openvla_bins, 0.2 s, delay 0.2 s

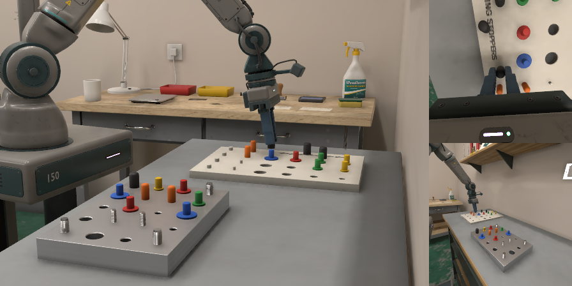R 129 -11 1262, 17 97 16, -31 21 -93, 16. Camera 315, 0 -98 -22

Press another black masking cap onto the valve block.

114 130 93 128 128 128 1
